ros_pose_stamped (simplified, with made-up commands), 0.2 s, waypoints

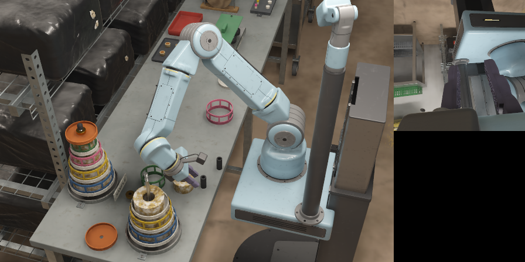R 279 268 183, -55 -20 -81, 35 -94 0, 31. Base. Camera -85 1289 1382, 24 -70 -68, -95 -30 -3
pose: {position: {x: 0.2790, y: 0.2679, z: 0.1827}, orientation: {x: 0.937, y: 0.167, z: -0.301, w: 0.054}}
gripper: {position: 0.0308}
base: {forward: 0.0000, left: 0.0000, turn_left: 0.000}

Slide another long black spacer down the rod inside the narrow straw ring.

pose: {position: {x: 0.2986, y: 0.2298, z: 0.1478}, orientation: {x: 0.933, y: 0.196, z: -0.296, w: 0.063}}
